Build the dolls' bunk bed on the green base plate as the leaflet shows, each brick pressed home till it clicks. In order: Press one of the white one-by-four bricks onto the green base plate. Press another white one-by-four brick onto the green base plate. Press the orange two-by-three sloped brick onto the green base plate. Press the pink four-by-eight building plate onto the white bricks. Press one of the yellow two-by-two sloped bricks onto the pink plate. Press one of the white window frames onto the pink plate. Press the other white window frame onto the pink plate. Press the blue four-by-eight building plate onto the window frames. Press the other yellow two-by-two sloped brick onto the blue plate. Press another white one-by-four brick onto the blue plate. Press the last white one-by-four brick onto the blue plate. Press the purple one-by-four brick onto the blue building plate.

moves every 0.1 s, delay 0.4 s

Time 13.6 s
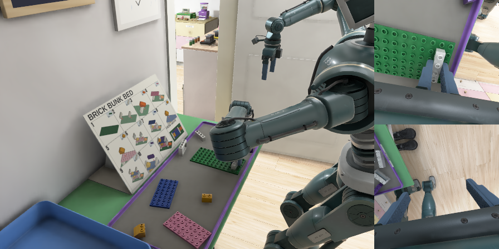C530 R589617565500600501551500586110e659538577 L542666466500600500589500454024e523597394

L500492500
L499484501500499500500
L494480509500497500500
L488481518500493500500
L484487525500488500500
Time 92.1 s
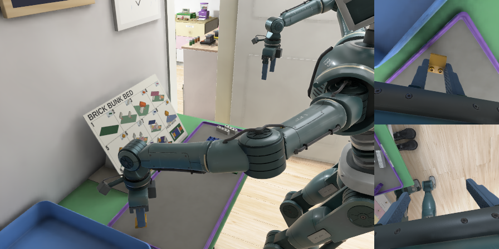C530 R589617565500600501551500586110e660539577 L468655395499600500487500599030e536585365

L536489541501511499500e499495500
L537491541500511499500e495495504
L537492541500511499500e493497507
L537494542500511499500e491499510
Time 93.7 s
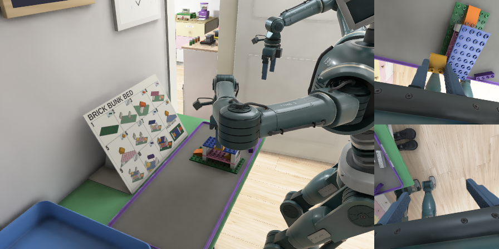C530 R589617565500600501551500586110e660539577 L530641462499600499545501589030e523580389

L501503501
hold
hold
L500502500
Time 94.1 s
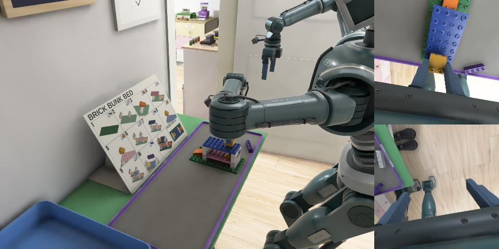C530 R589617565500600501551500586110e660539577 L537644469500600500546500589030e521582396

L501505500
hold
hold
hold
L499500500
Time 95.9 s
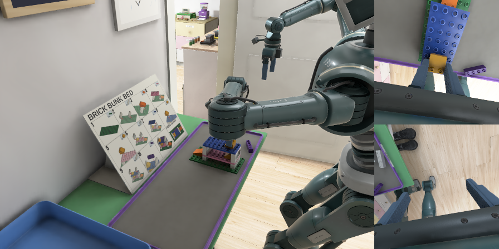C530 R589617565500600501551500586110e660539577 L537647469500600500546500589030e521583397

hold
hold
L500506499
L500501499500500500510
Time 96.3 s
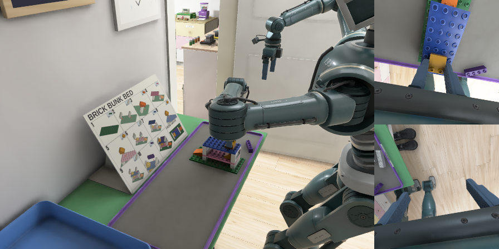C530 R589617565500600501551500586110e660539577 L537647469499600500547500589030e521583397

L500500499
hold
hold
hold
hold
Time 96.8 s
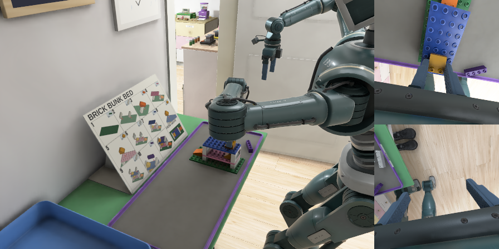C530 R589617565500600501551500586110e660539577 L537647469499600500547500589030e521584396

hold
hold
L500492501
L500485503500501499533
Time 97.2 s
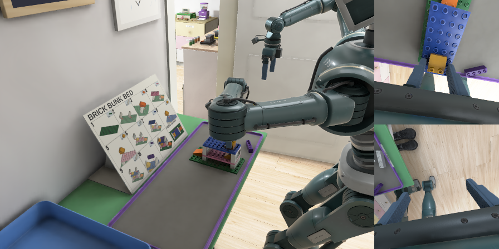C530 R589617565500600501551500586110e660539577 L537647469499600500547500589040e521583396

L500485512500505500500
L500490522500510500500
L499494525500514500500
L499498523500517500500
L500500520500519500500
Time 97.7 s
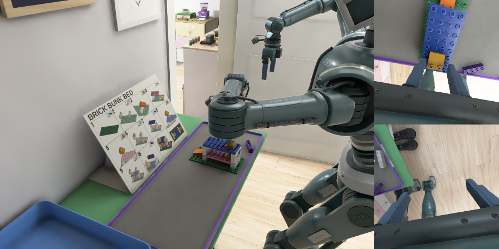C530 R589617565500600501551500586110e660539577 L537643471500600500549500587051e520582398

L500501519500519500500
L500502519501518500500e499499517
L499502519501518500500e500499519
L499502518501519500500e500500517
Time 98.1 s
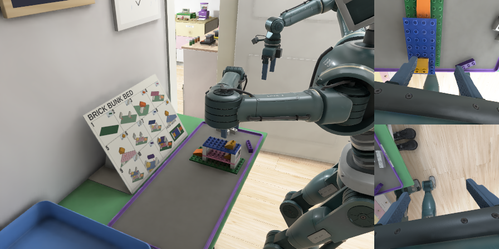C530 R589617565500600501551500586110e660539577 L537641481500600499568501573073e519581408

L500503518500518500500e501501519
L500503518500518500500
L500503518500518500500
L500503518501518500500
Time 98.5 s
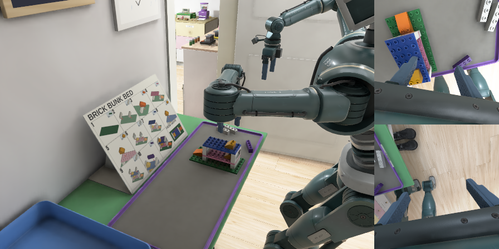C530 R589617565500600501551500586110e660539577 L537642489500600500586500551073e519581416

L500504519501519500500
L499504519501519500500
L499504518500518501500
L500504518500518501500
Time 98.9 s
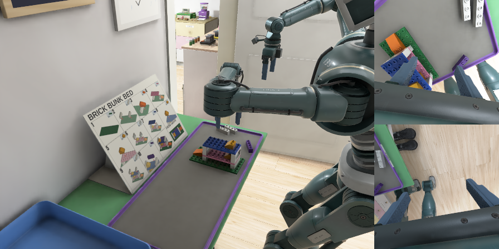C530 R589617565500600501551500586110e660539577 L537643497500600500597500526073e520582424

L500505518500518500500
L499505518501518500500
L500506517501518500500
L500506517501519500500
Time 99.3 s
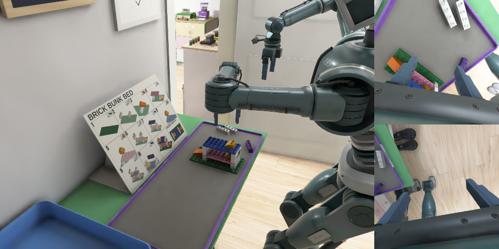C530 R589617565500600501551500586110e660539577 L537645505500600500600500499073e521583432

L500507517500519500500
L500507517500518500500
L500508517500518500500
L500509517501519500500
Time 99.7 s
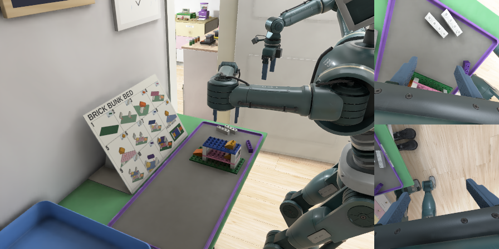C530 R589617565500600501551500586110e660539577 L537648513500600500596500471073e523585439

L500511517501518500500
L499515518500516500500
L499519519500514500500
L500519514501508500500
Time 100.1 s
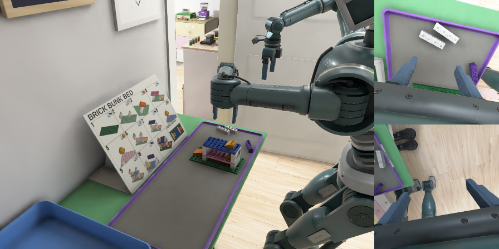C530 R589617565500600501551500586110e660539577 L537651520500600500584500446073e526587446

L500517507501503501500
L500510502
L500504501500500500500
hold
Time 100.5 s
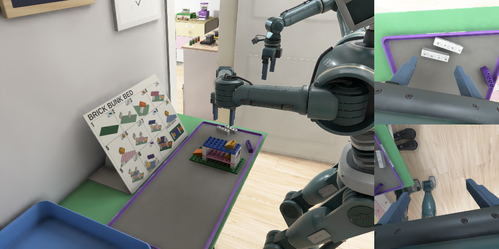C530 R589617565500600501551500586110e660539577 L537658527501600500572499431073e531591453

hold
L500506499
L500513498
L500516498
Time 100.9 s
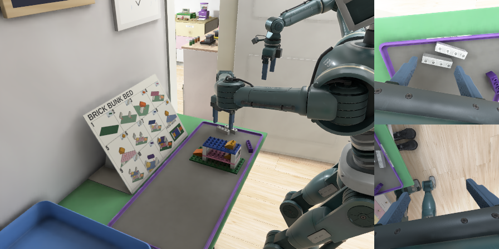C530 R589617565500600501551500586110e660539577 L537661528500600500572500430073e531593454

L500515499
L500509500
hold
L500500500
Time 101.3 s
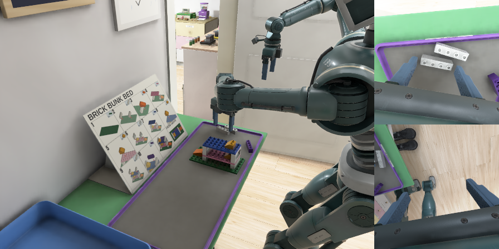C530 R589617565500600501551500586110e660539577 L537665527500600500572500430073e532595454

L500500500500500500479
hold
hold
hold
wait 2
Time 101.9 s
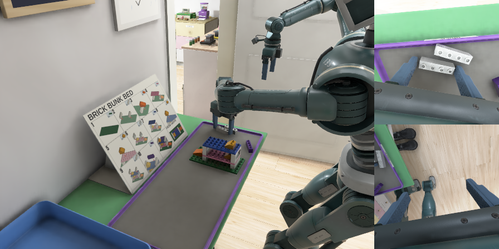C530 R589617565500600501551500586110e660539577 L536667527500600500572500430073e532596454

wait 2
L500493500
L500484500
L500474497500502500500
L500468494500505500500
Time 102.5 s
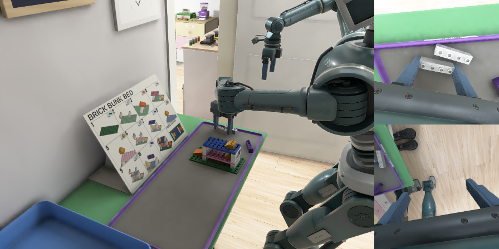C530 R589617565500600501551500586110e660539577 L536667527500600500572500430062e532596454

L501469487500510500500
L503475481500515500500
L503480477500517500500
L503483476500518499500
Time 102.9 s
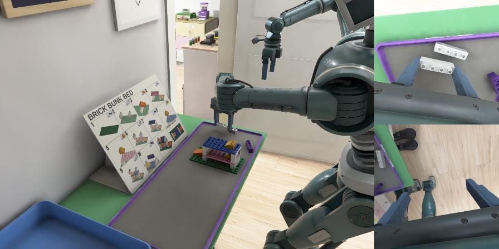C530 R589617565500600501551500586110e660539577 L537659527500600500570500429062e530591452

L503486475499518499500
L503488474499518500500
L503490473500519500500
L503491473500519499500
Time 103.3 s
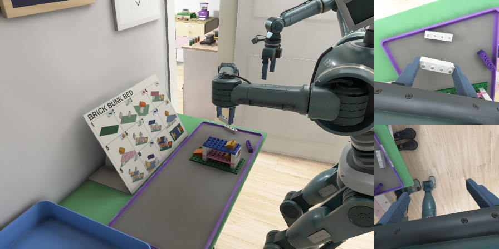C530 R589617565500600501551500586110e660539577 L538649518500600501553501415062e525585443

L503492473499518499500
L503493473499518500500
L503494472500518500500
L503494472500518499500
